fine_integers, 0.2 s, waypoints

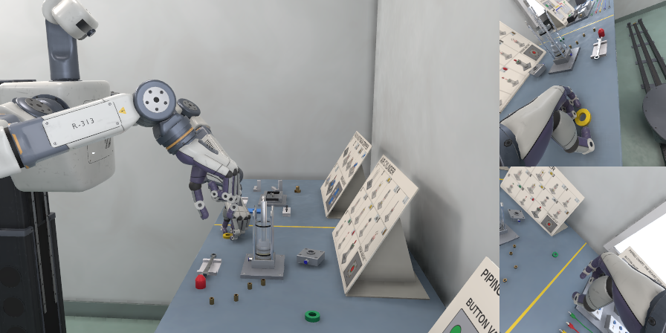R 499 -370 272, 0 0 -100, 99 17 0, 18, tips 16 24 124, 16 70 126, 6 44 74, -10 40 66, -22 40 59. L 433 222 -4, -18 -10 -98, -50 86 0, 27, tips 16 -18 107, 17 -76 108, 6 -44 75, -10 -40 66, -22 -39 60. Base. Camera 629 -1146 517, -9 98 -20, 100 9 -1
49899,-36969,27247,20224,24031,27,1770,1551,2402,12444,1550,6989,12591,646,4355,7382,-971,4006,6613,-2182,3956,5942,43309,22216,-375,7671,-28382,752,2680,1609,-1796,10651,1663,-7599,10769,634,-4353,7453,-961,-4019,6645,-2155,-3924,5983,0,0,0

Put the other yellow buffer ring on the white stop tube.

49924,-36955,27230,20226,24032,20,1809,1550,2371,12446,1564,7037,12580,640,4371,7325,-974,4000,6570,-2169,3957,5949,43270,22247,-503,7677,-28368,739,1987,1709,-2294,10652,1667,-7097,10770,650,-4361,7490,-961,-4019,6654,-2141,-3926,5992,0,6,1
